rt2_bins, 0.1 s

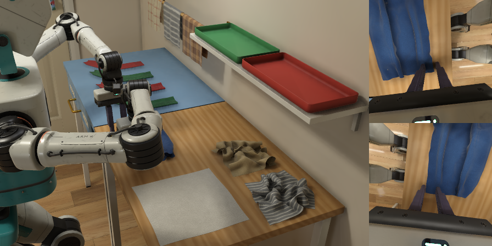R 392 -94 794, 1 9 -100, 100 3 1, 32. L 375 105 794, 0 -9 -100, -100 -5 0, 32. Base. Camera 96 -1138 1554, 34 80 -50, 92 -39 0

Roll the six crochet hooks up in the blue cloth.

0 128 128 128 128 128 128 190 128 128 128 128 128 128 191 128 128 128
